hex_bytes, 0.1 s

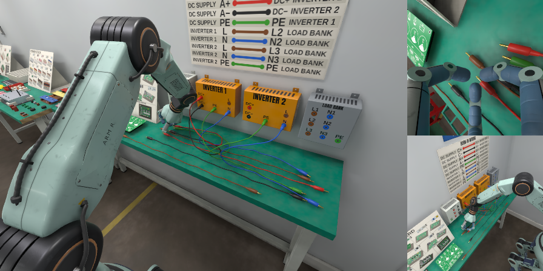R -212 480 768, -50 79 36, 63 61 -48, 16, tips 0 -16 133, 14 8 133, -14 8 133. Camera 519, -4 58 81, 100 6 0

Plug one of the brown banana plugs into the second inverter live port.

7FC80581B800800800E36800800800800800800800800800
